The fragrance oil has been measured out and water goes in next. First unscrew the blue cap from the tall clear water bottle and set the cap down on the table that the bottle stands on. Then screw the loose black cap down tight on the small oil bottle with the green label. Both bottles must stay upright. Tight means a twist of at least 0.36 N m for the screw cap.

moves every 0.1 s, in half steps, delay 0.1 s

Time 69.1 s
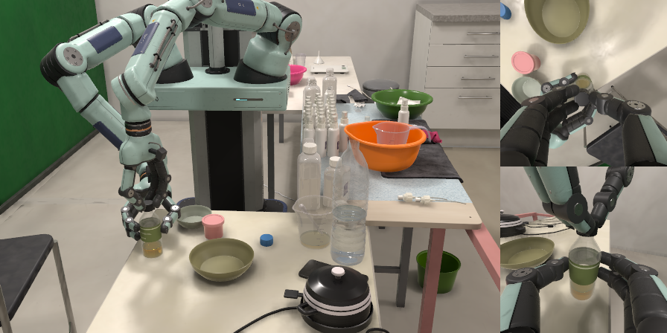C523 R433668543515526404401500485044t500467676i515532678m485534678e370578612 L434647540500600500433500426015t500520676i515484677m485481677e460541617

L498502500500600500500
L498502500500600502500
L498500502500600500500
L498502502500598500500
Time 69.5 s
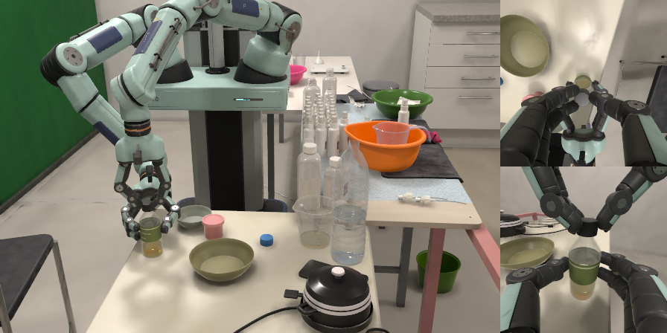C523 R433668543514526404401500485044t500467676i515532678m485534678e370578612 L433647540500600500401500490015t500520676i515484677m485481677e464539614

L498502502500596500500
R500498500500500500500 L500502502500596502500
L500502502500596502500
L500502504502596500500
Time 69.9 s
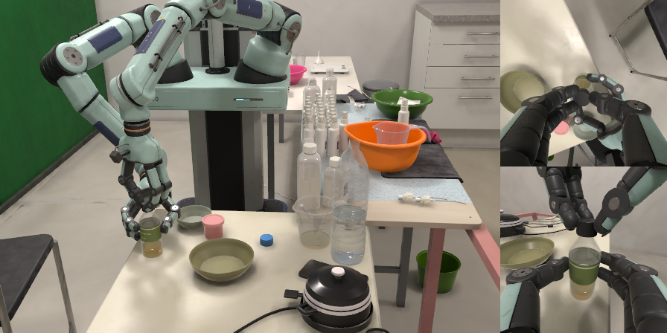C523 R433668542514526404401500485044t500467676i515532678m485534678e370578612 L433648541500600499418500558015t500520676i515484677m485481677e469538612

L500502504502596500500
L500502504500596500500
L502502502500594500500
L502502504502594500500
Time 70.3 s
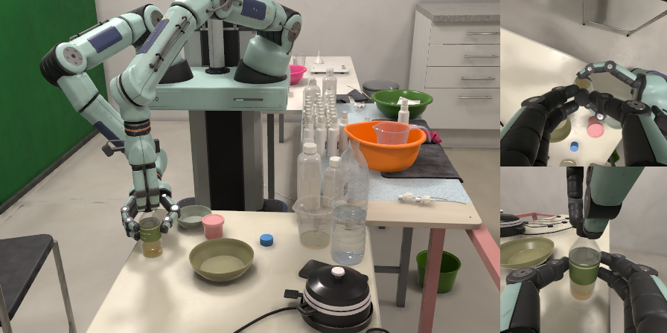C523 R433668543514526404401500485044t500467676i515532678m485534678e370578612 L433648541500600499476501597015t500520676i515484677m485481677e473537609

L502502502502596500500t500471486i500527487
L504502502500596500500
L504502502500594500500
L502502502502592500500
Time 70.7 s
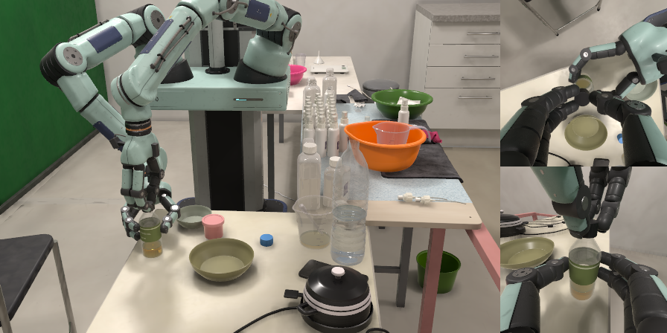C523 R433668543514526404401500485044t500467676i515532678m485534678e370578612 L433648542500600499544501590015t500520676i515484677m485481677e477537607

R500500500 L502502502502592500500
L502502500500592500500e527510484
L504502500500592500500
L504502500500590500500
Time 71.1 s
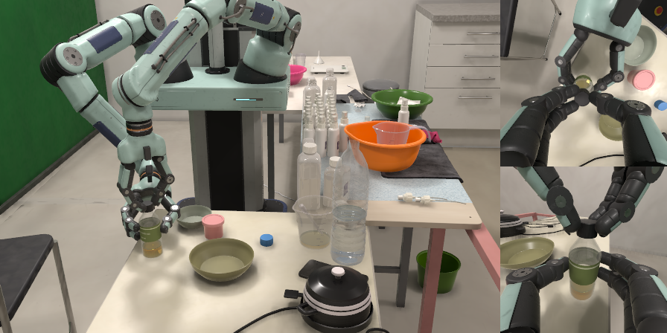C523 R433668543514526404401500485044t500467676i515532678m485534678e370578612 L434648542500600500591501542015t500520676i515484677m485481677e482538605

L502502500500588498500
L502502500500588498500
L502502498500588500500
L502502498500588500500
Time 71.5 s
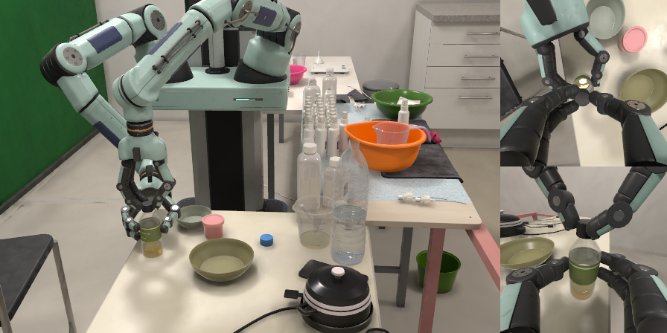C523 R433668543514526404401500485044t500467676i515532678m485534678e370578612 L434648542500600500597500478015t500520676i515484677m485481677e486539603

L502502498500588498500
L502502498500588498500
L500502498500588500500e523522485
L500502498500590500500e537532480
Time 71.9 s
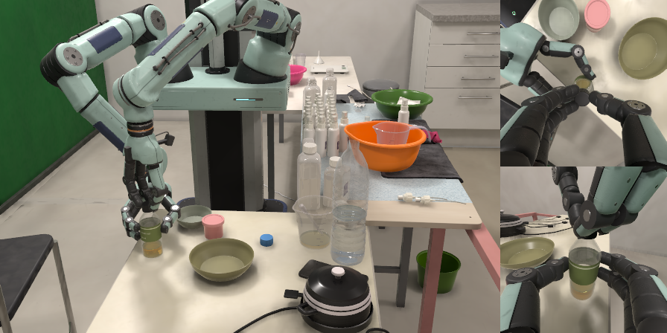C523 R433668543514526404401500485044t500467676i515532678m485534678e370579612 L434648541500600500564500423015t500520676i515484677m485481677e488541601

L500502496500590500500e539542478
L500502496500588500500e533542482
L500502498500586500500e519532487
L500502498498564500500
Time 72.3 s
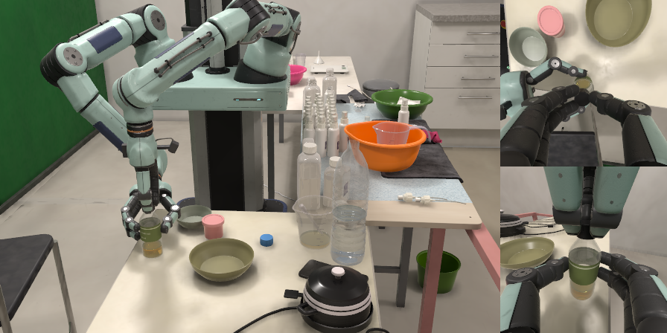C523 R433668543514526404401500485044t500467676i515532678m485534678e370579612 L434648541500600500504500400015t500520676i515484677m485481677e496548597

L500502498498530500500e504508496
hold
hold
Lt500472487i500526487m500523490
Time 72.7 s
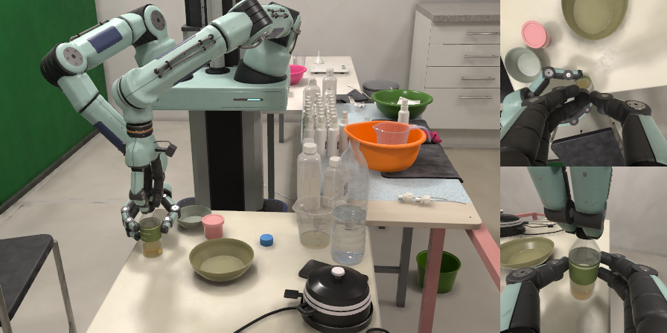C523 R433668543514526404401500485044t500467676i515532678m485534678e370579612 L434648540500600500482500402015t500520676i515484677m485481677e497551596

L500502500500496500500t500486495i500513495m500512496
L502502500500494500500t500500499i500500501m500501500
L502502500500490500500t500501500i500499500m500499500
L502502500500486500500i500499500
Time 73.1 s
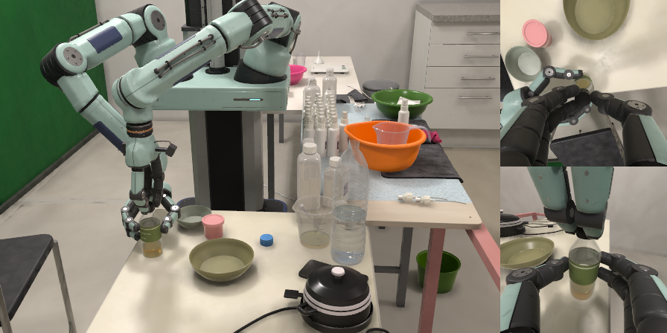C523 R433668543514526404401500485044t500467676i515532678m485534678e370578612 L434648541500600500485500401018t500523676i515484678m485480677e497551596

L502502500500476500500t500499500m500499500
L502500500500462500500t500500499i500498500m500499500
L502500500500440500500t500504500i500494500m500495500e488486503
L502500502500422500500t500506500i500490500m500494500e475466512
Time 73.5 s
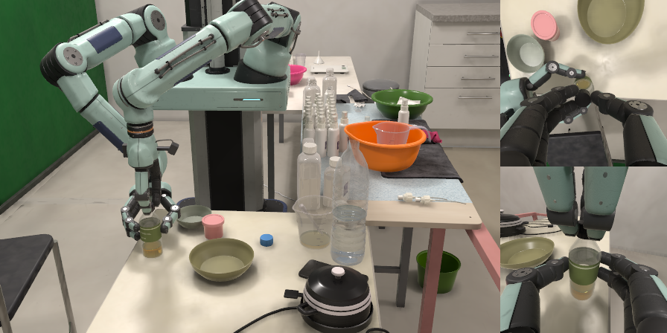C523 R433668543514526404401500485044t500467676i515532678m485534678e370578612 L434648541500600500507500400021t500524676i515482678m485477677e497550596

Rt500534487i500472490 L500498504500410500500i500492500m500494500e461458518
L500498504500406498500t500502500m500498500e454458525
L502498502500406500500m500501500e446462525
L500498502500408500500t500499500e450468527
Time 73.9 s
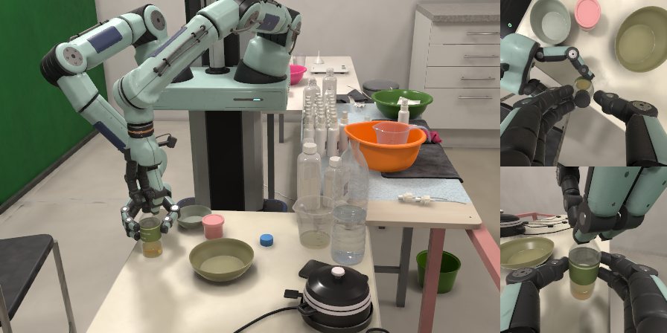C523 R433668543514526404401500485044t500467676i515532678m485534678e370578612 L434649541500600500567500425034t500529676i515473678m485472678e490543600

L500496502500410500500
L498498502500410500500e469486518
L500500502500408500500
L498500504500408500500
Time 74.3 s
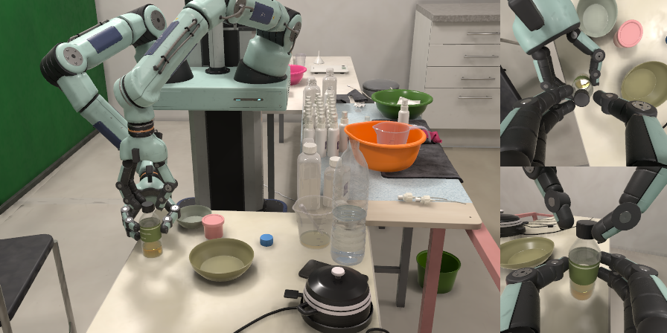C523 R433668543514526404401500485044t500467676i515532678m485533678e370578612 L435648541500600500599500484032t500528676i515473678m485474677e482538605

L498500504500408500500
L498500502500408500500
L496500502500408500500
L496500502500416500500
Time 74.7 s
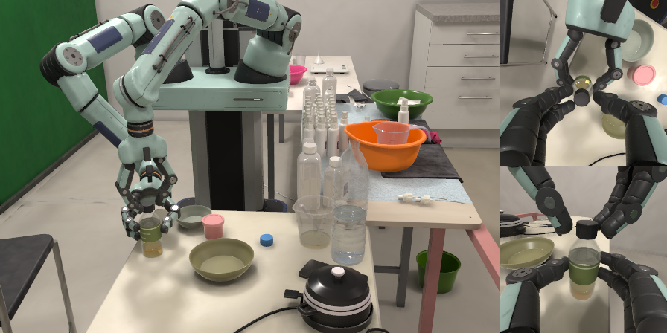C523 R433668543514526404401500485044t500467676i515532678m485533678e370578612 L434648542500600500587500550032t500528676i515473678m485474677e477536607

L498500502500448500500
hold
hold
Lt500501501m500499501
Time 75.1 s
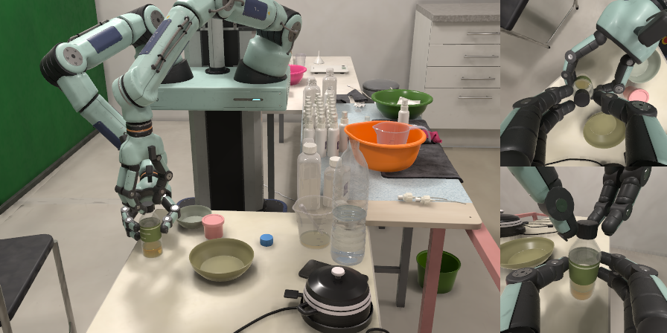C523 R433668543514526404401500485044t500467676i515532678m485533678e370578612 L433648542500600500567500574032t500528676i515473678m485474677e475536609

L500498500500502500500t500497501i500503501m500502501
L502498500500504500500t500496500i500504500m500504500
L502500500500506500500t500494500i500505500m500505500
L500500500500508500500t500494500i500505500m500505500
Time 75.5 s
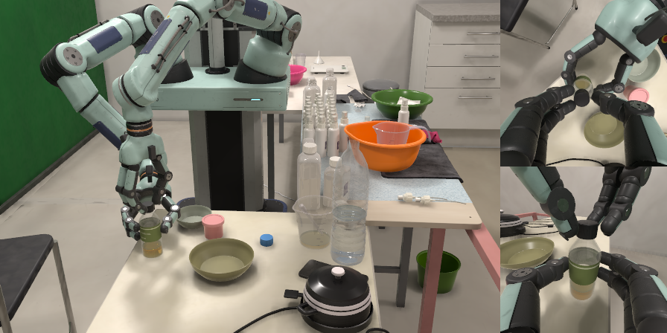C523 R433668543514526404401500485044t500467676i515532678m485533678e370578612 L434648542500600500569500573027t500525677i515476678m485475678e475536609

L500500500500508500500t500495500i500505500m500501500
L500500500500512500500t500499500i500505500m500499500
L502500500500522500500i500505500
L502500500500536500500t500493497i500504498m500506498
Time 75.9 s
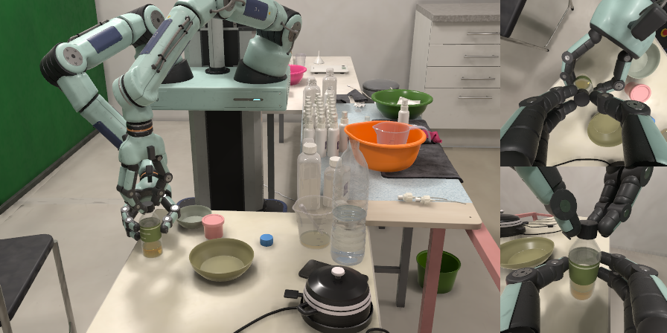C523 R433668543514526404401500485044t500467676i515532678m485533678e370578612 L434648542500600500574500567021t500522677i515481678m485476678e475536608

L502500500500556500500t500481492i500512495m500516495
L502500498500572500500t500474488i500517492m500521492
L502500498500580500500t500475488i500517493m500521492
L502498498500580500500t500473487i500519492m500524491
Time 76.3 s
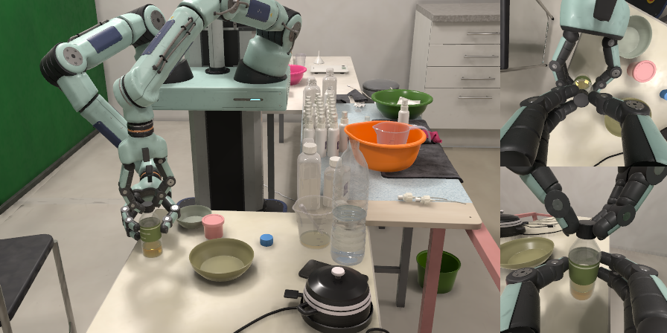C523 R433667542514526404401500485044t500467676i515532678m485533678e370578612 L434649542500600500596500529016t500519676i515483677m485478678e478537607

L502498498500580500500t500470485i500521491m500526489
L500498498500578500500t500469484i500522490m500527489
L500498498500568500500
L500498498500556500500m500528488
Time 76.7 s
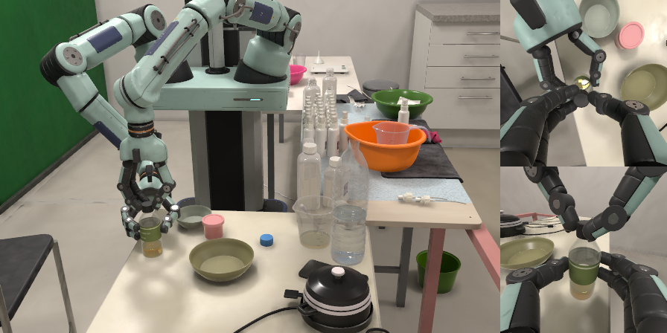C523 R433667543514526404401500485044t500467676i515532678m485533678e370578612 L435649542500600500596500472015t500518676i515484677m485478678e482538605

L500498498500550500500
L500498498500548500500
L500498498500548500500
L498498498500548500500
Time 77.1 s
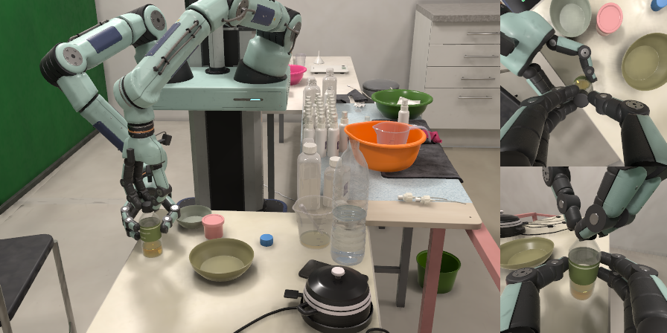C523 R433667543514526404401500485044t500467676i515532677m485533677e370578612 L435649541500600500579500439015t500518676i515484677m485478678e484539604

L498498498500548500500
L498498500500548500500
L500498500500538500500
Rt500536486i500474492m500475493 L498498500500526500500
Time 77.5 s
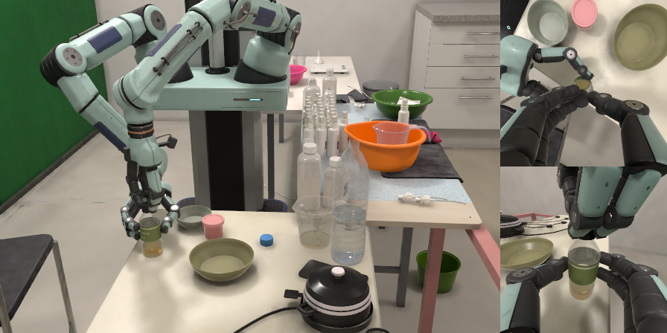C523 R433667543513526404401500486043t500466677i515531677m485532677e370579612 L435649541500600500555500416014t500518675i515484677m485478678e485540603

R500500500500500500500 L500500500500496500500
hold
hold
hold
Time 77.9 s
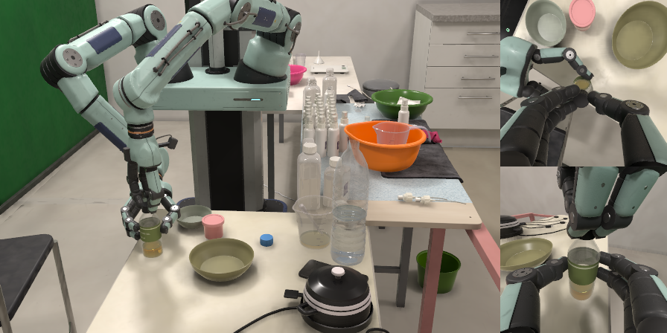C523 R433668543512526404401501488043t500466677i515531677m485532677e370580612 L435649541500600500555500417014t500518675i515484677m485478678e485540603

hold
R500498500500494500500t500530489i500480494m500480495 L500498500500500500500t500475488i500517493m500523491
Rt500512497i500492498m500492499 L500498500500498500500t500490496i500507498m500509497
R500500500500494502500t500499500i500500501m500500501 Lt500501500i500500501m500500501
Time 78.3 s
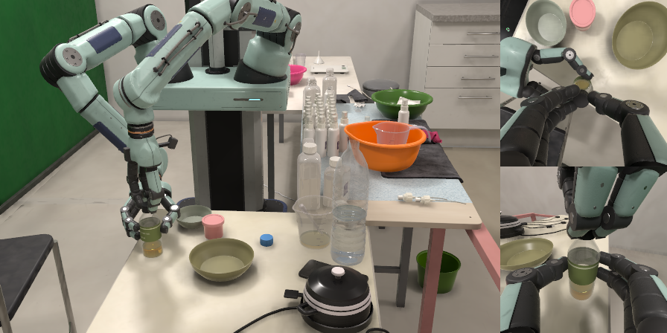C523 R433667542514526404401501486044t500465677i515531677m485532677e370579612 L435649541500600500556500417015t500518676i515484677m485478678e485540603

Ri500501500m500501500 Li500499500m500499500
hold
Rt500500499i500500499m500501499 L500500502t500500499i500499499m500499499
R500498500t500498500i500501500m500502500 L500498502t500502499i500498499m500498499
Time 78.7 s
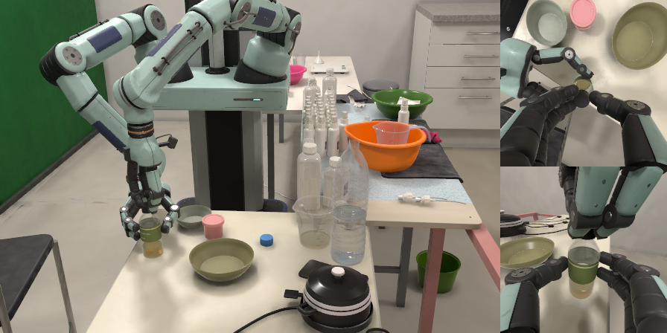C523 R433668543515526405401500484048t500463677i515533677m485534677e370578612 L435649541500600500556500417019t500521676i515483677m485476678e485540603

R500498504t500493500i500506500m500507500 L500490500t500507500i500491500m500494500
R497496510t500490500i500512501m500510501 L500468500t500512501i500485501m500490500
R497494518t500489500i500513501m500512501 L504444500t500513501i500485501m500489500
R494488534t500490500i500513501m500512501 L516426499t500512501i500487501m500489500
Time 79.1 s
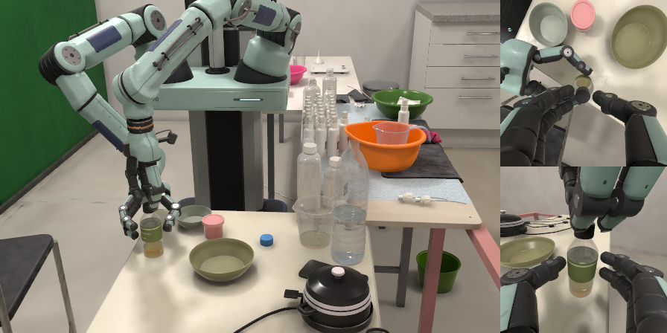C523 R433667544516526405401500484063t500456677i515541678m485541678e369578612 L435644541500600500556500417037t500529676i515472677m485468678e485538603

R491484550t500490500i500511500m500512500 L530418498m500494500
R488474563t500492500i500509500m500509500 L540428497m500498500
R490464567m500505500e465496518 L546444497t500502500m500501500
R490460561e465486516 L542462497m500501500
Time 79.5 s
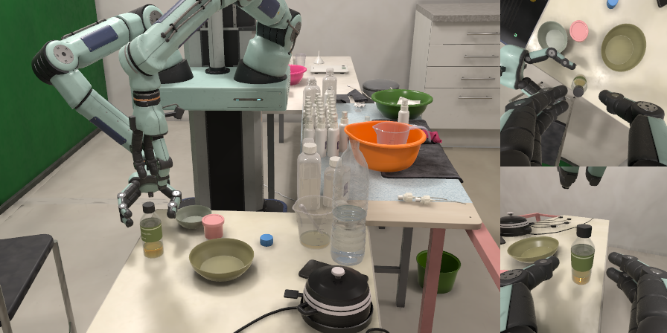C523 R431663555515526405401500484088t500444677i515554678m485554678e364577615 L441629540500600500556500417054t500539677i515463678m485461678e491527605

R491460550e473488514 L534472498
R494466538e481492511 L518484499
R496472526
R499484514
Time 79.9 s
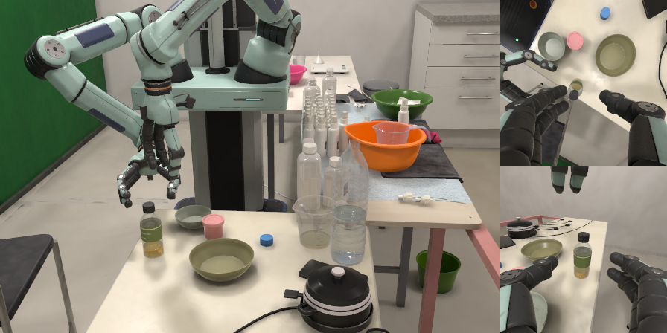C523 R430655565516526405401500484090t500443677i515555678m485555678e358574618 L447624540500600500556500417055t500540677i515462678m485462678e496522606

hold
R500500500
hold
hold
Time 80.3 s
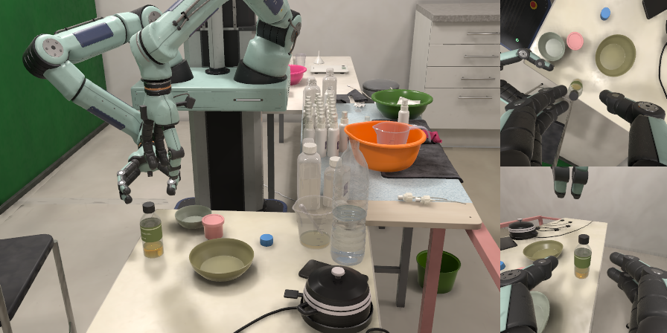C523 R430653566516526405401500484090t500443677i515555678m485555678e356574618 L447624540500600500556500417055t500540677i515462678m485462678e496522606

hold
hold
hold
hold
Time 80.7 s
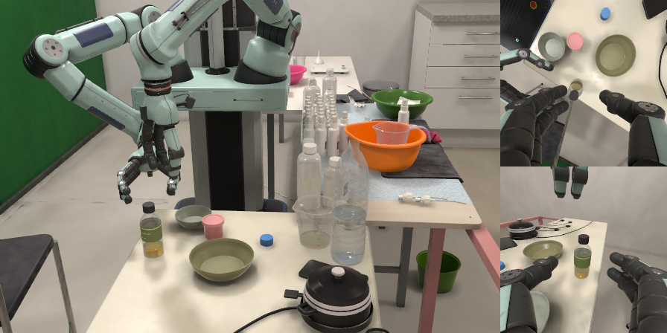C523 R429653566516526405401500484090t500443677i515555678m485555678e356574618 L447624540500600500556500417055t500540677i515462678m485462678e496522606

hold
hold
hold
hold
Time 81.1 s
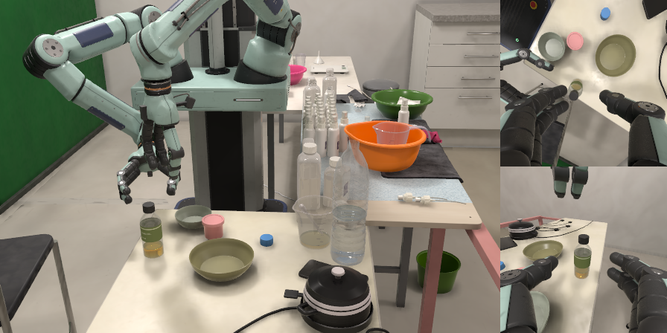C523 R429653566516526405401500484090t500443677i515555678m485555678e356574618 L447624540500600500556500417055t500540677i515462678m485462678e496522606

done
